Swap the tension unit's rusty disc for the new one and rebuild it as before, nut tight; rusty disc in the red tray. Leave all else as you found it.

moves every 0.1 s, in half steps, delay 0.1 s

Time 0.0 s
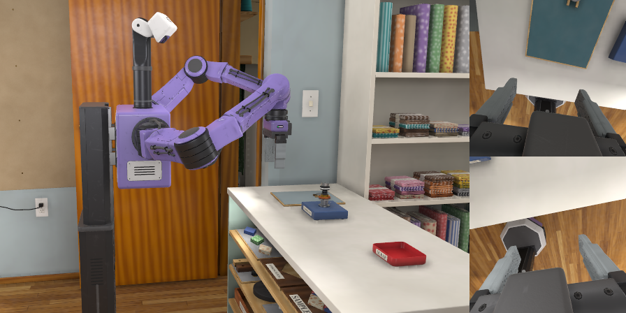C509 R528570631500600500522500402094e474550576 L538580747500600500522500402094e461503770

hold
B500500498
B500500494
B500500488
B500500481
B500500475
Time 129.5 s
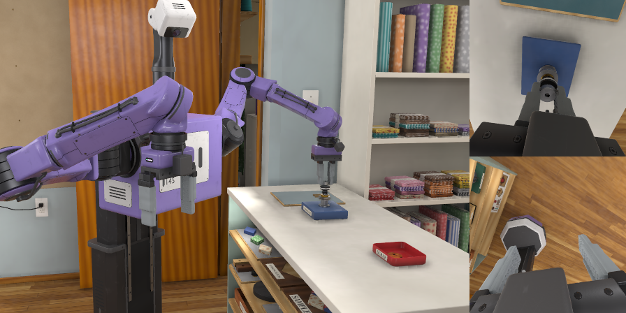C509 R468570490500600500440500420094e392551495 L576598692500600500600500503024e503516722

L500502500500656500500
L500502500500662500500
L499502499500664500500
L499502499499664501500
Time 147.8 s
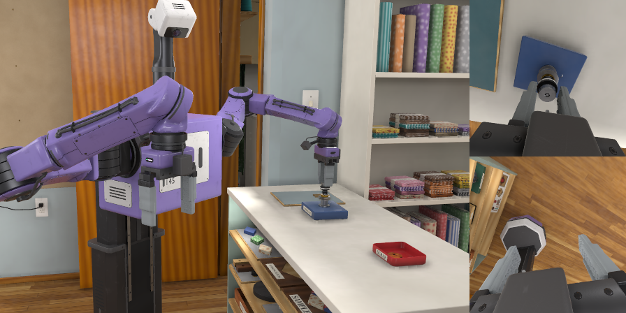C509 R468570490500600500440500420094e392551495 L576598691500600500558500418035e502528728

L500500500500344500500
L500500500500342500500
L500500500500358500500
L500498500500384500500
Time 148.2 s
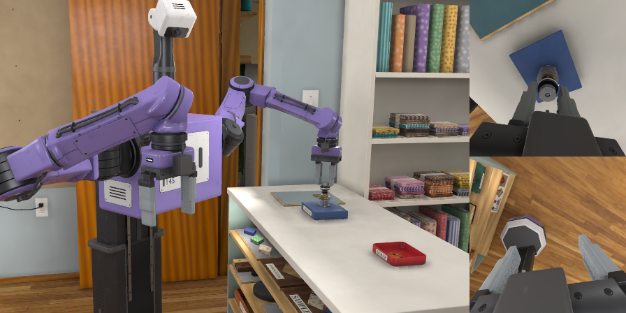C509 R468570490500600500440500420094e392551495 L576599691500600500598500478035e503519724

L500498500500420500484
hold
L500500500
hold
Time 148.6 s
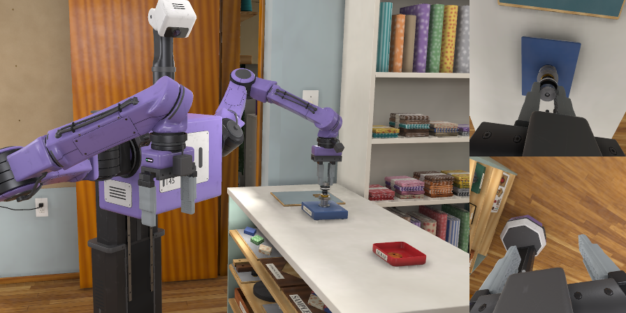C509 R468570490500600500440500420094e392551495 L576598691500600500599500513025e504514721

L500500500500524500491
L500500500500572500500
L500500500499618499500
L500500500499648499500
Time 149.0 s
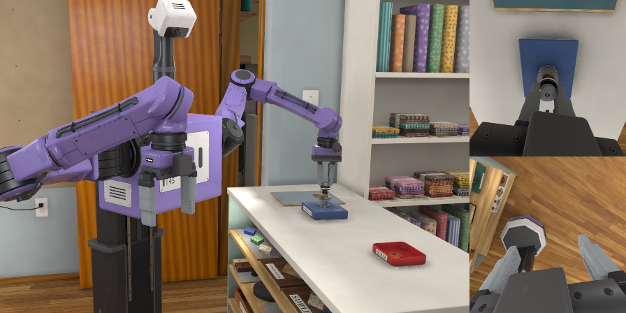C509 R468570490500600500440500420094e392551495 L576598691500600500599500485025e503517723

L500500500500658500500
L500500500500662500500
L500500500500662500500
L500500500500662500500
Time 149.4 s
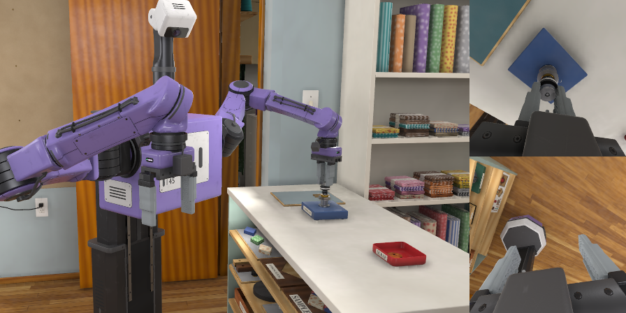C509 R468570490500600500440500420094e392551495 L576599691500600500543500410025e503527728

L500500500500662500500
L500500500500664500500
L500500500500664500500
L500500500500664500500
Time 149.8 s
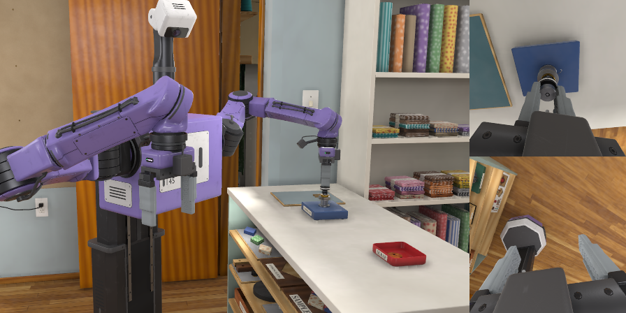C509 R468570490500600500440500420094e392551495 L576599691500600500468500405025e503536731

L500500500500662500500
L500500500500662500500
L500500500500662500500
L500500500500664500500
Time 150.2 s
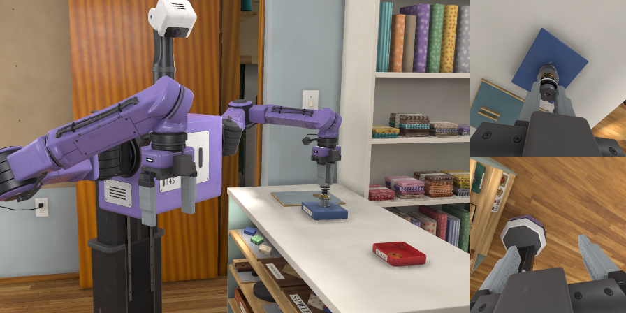C509 R468570490500600500440500420094e392551495 L576599691500600500407500464025e503543733

L500500500500664500500
L500500500500664500500
L500500500500662500500
L500500500500662500500
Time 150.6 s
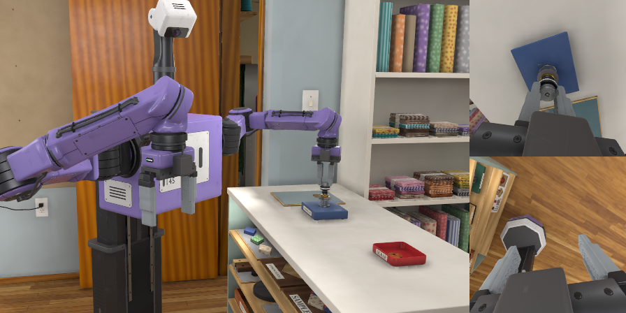C509 R468570490500600500440500420094e392551495 L576599691500600500413500549025e504550733

L500500500500662500500
L500500500500664500500
L500500500500664500500
L500500500500664500500
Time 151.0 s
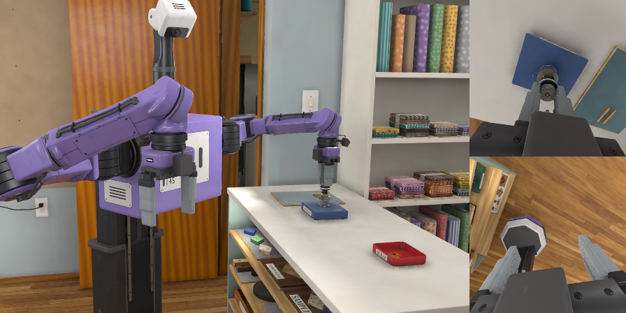C509 R468570490500600500440500420094e392551495 L576599691500600500494500600025e505557733

L500500500500636500500
L500500500500590500500
hold
hold
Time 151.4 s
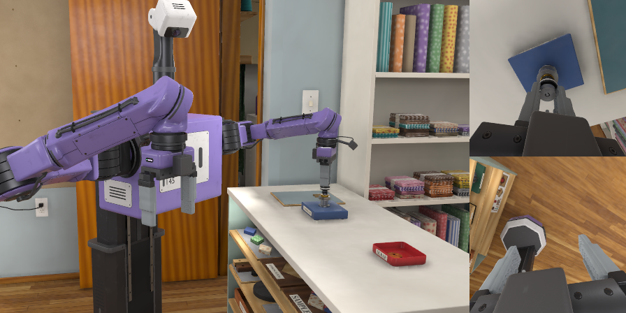C509 R468570490500600500440500420094e392551495 L576599691500600500541500591025e505561733

hold
hold
L500500500500500500510
hold
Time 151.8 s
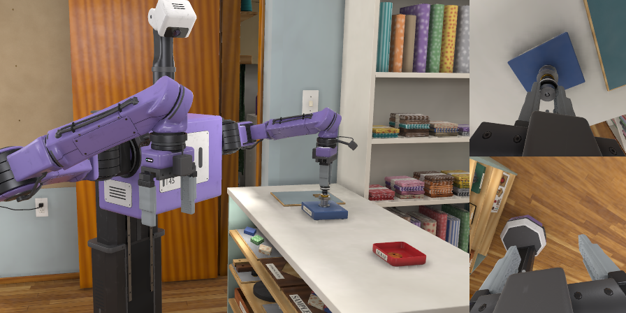C509 R468570490500600500440500420094e392551495 L576599691500600500543500590035e505561733

hold
hold
L500500500500492500500
L500500500500452500500
L500500500500406500500
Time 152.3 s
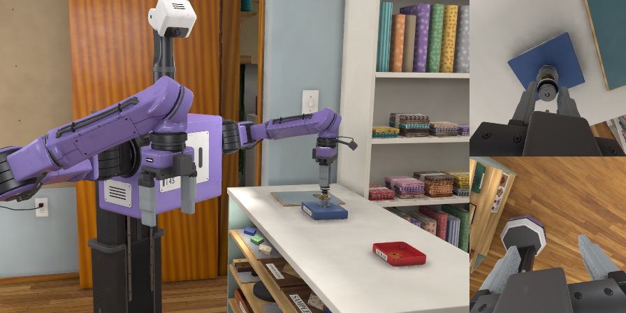C509 R468570490500600500440500420094e392551495 L576599691500600500532500595035e505561733

L500500500500370500500
L500498500500352500500
L500500500500346500500
L500500500500342500500
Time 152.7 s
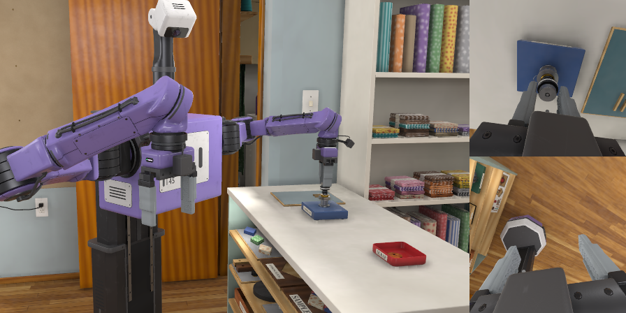C509 R468570490500600500440500420094e392551495 L576599691500600500456500590035e505555733

L500500500500342500500
L500500500500342500500e494466500
L500500500500342500500
L500500500500342500500
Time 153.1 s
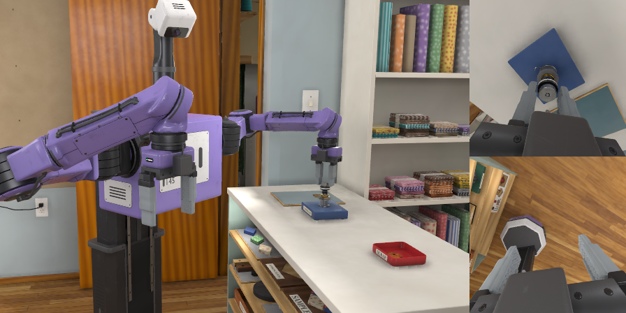C509 R468570490500600500440500420094e392551495 L577599691500600500407500536035e504549733

L499500501500344500500
L497500500500344500500
L499498499500344500500
L500498500500342500500
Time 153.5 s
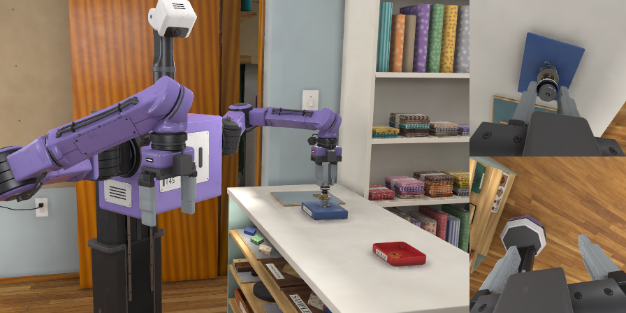C509 R468570490500600500440500420094e392551495 L576599691500600500417500445035e503543732

L500498500500342500500
L500500500500342500500
L500500500500342500500
L500500500500342500500
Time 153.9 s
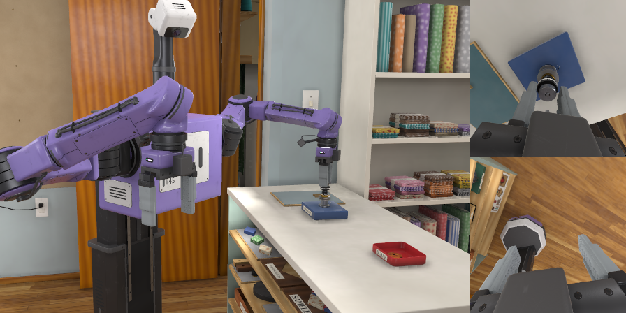C509 R468570490500600500440500420094e392551495 L576599691500600500477500403035e503535731

L500500500500342500500
L500500500499344499500
L500500500499344499500
L500500500500344500500
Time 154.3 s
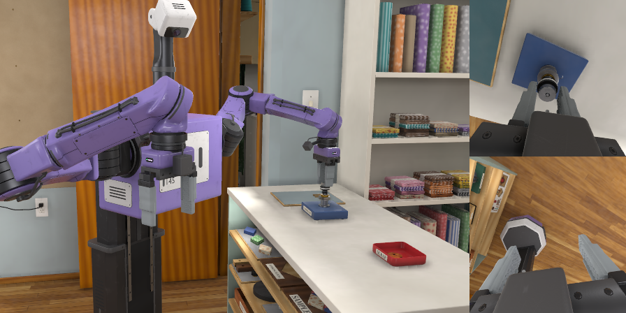C509 R468570490500600500440500420094e392551495 L576599691500600500558500418035e503527728

L500500500500342500500
L500498500500348500500
L500498500500370500500
L500500500500402500480e501466479
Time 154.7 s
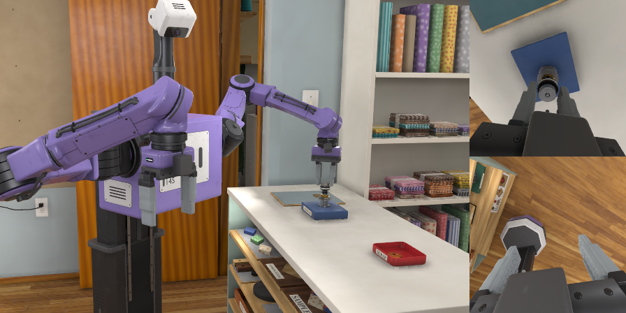C509 R468570490500600500440500420094e392551495 L576599691500600500600500494035e503517723

L501500499499440499500
hold
L500500500500488500500
L500500500500504500500
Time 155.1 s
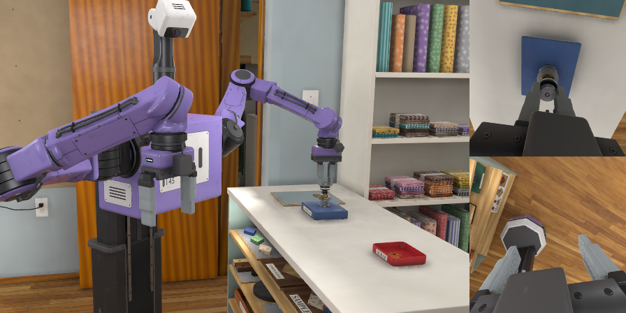C509 R468570490500600500440500420094e392551495 L576599691500600500599500513025e503515721

L500500500500548500500
L500500500500598500500
L500500500500636500500
L500500500500654500500
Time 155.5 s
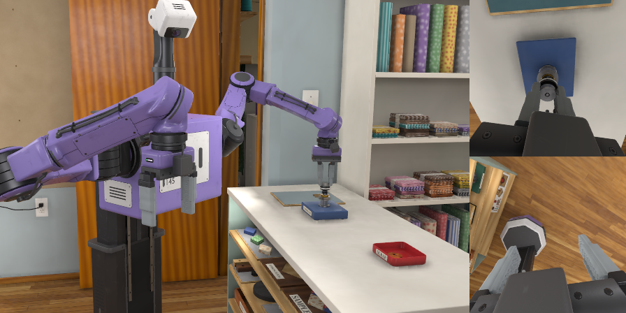C509 R468570490500600500440500420094e392551495 L576599691500600500594500465025e503520724

L500500500500660500500
L500500500500662500500
L500500500500664500500
L500500500500664500500
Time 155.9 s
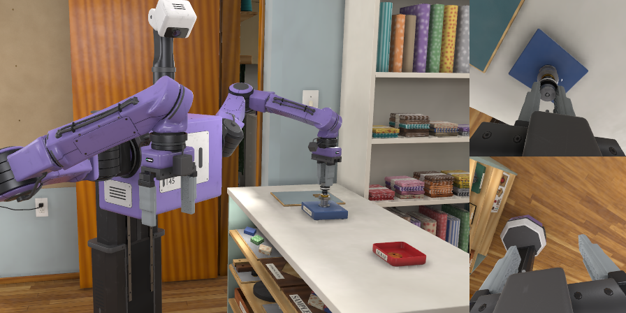C509 R468570490500600500440500420094e392551495 L576599691500600500533500406025e503529729

L500500500500664500500
L500500500500664500500
L500500500500664500500
L500500500500664500500
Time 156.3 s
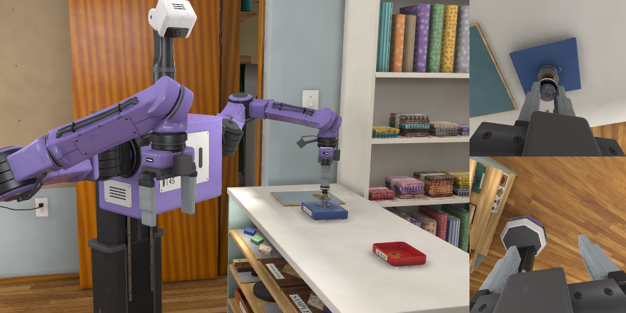C509 R468570490500600500440500420094e392551495 L576599691500600500457500410025e503537731

L500500500500664500500
L500500500500664500500
L500500500500664500500
L500500500500662500500
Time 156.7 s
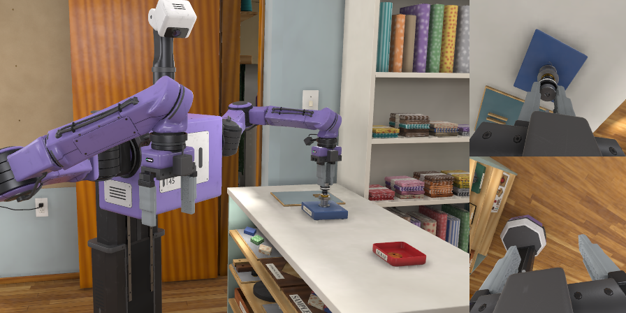C509 R468570490500600500440500420094e392551495 L576599691500600500401500487025e503545733

L500500500500662500500
L500500500500660500500
L500500500500644500500
L500500500500624500500
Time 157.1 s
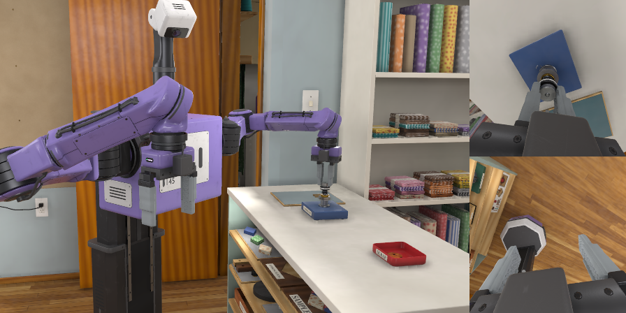C509 R468570490500600500440500420094e392551495 L576599691500600500418500558025e504552733

L500500500500608500500
L500500500500600500500
L500500500500598500500
L500500500500598500500
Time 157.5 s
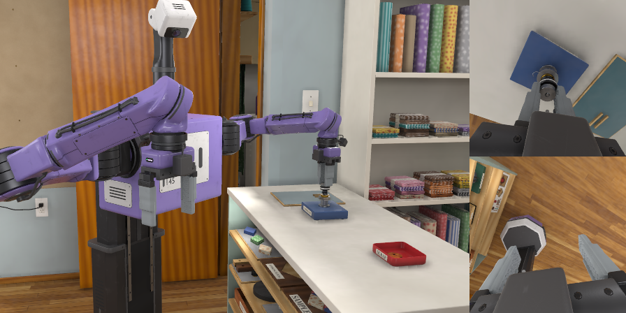C509 R468570490500600500440500420094e392551495 L576599691500600500468500595025e504556733

L500500500500598500500
L500500500500596500500
L500500500500474500500
hold
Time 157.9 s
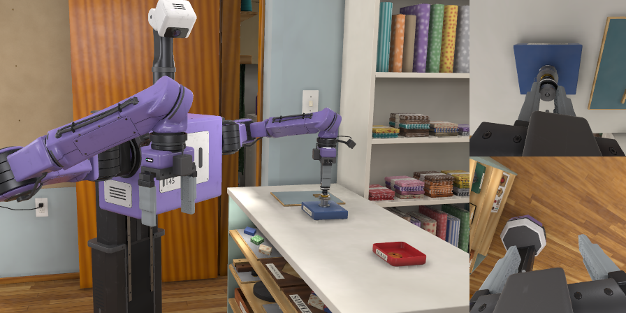C509 R468570490500600500440500420094e392551495 L576599691500600500496500600025e505559733

hold
hold
hold
L500500500500520500500
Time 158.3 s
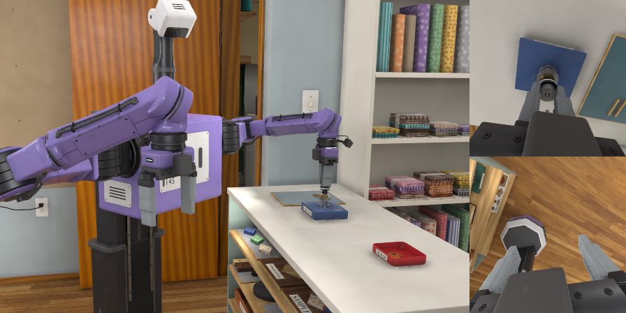C509 R468570490500600500440500420094e392551495 L576599691500600500477500597024e505557733

L500500500500540500500
L500500500500544500500
hold
hold
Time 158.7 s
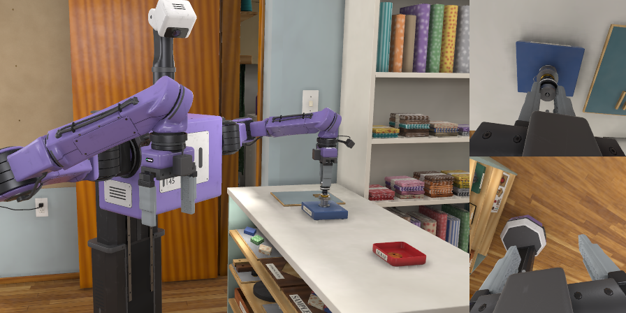C509 R468570490500600500440500420094e392551495 L576599691500600500494500600025e505558733

hold
hold
hold
L500500500500502500514
hold
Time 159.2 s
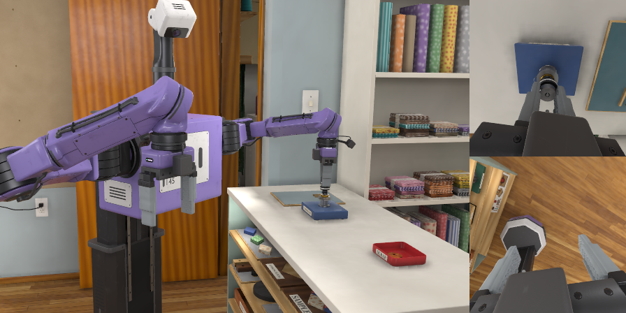C509 R468570490500600500440500420094e392551495 L576599691500600500495500600026e505558733

hold
hold
L500490500
L500474500
L496450499500488500508
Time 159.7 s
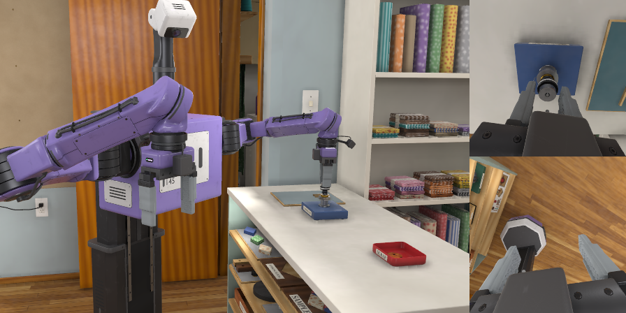C509 R468570490500600500440500420094e392551495 L576598691500600500496500600039e505558733

L486422494500468500500
L473408490500436500514
L459408484500406500500
L451416481500382500515
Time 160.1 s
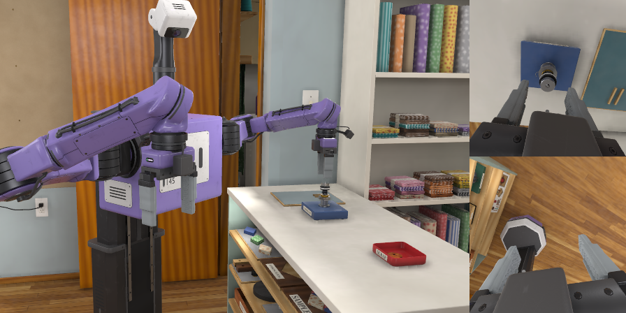C509 R468570490500600500440500420094e392551495 L574587691500600500477500597061e504552733

L445422479500370500500
L446426477500368500513
L448428479499372501500
L455438480499388501505
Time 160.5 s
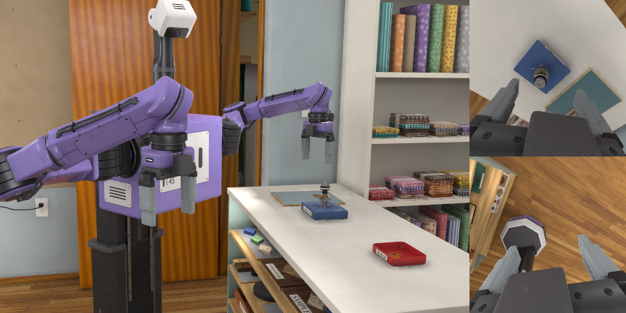C509 R468570490500600500440500420094e392551495 L565573687501600500416501554089e497539733

L465450484499410501500
L476466490499440501500e476458487
hold
L496492499499486501500
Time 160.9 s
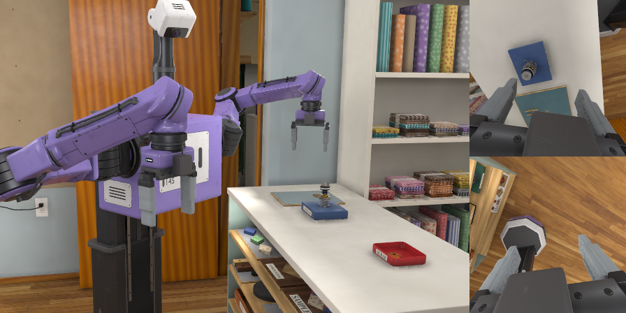C509 R468570490500600500440500420094e392551495 L560567685501600500402501518094e492530730

hold
L500500500
hold
hold
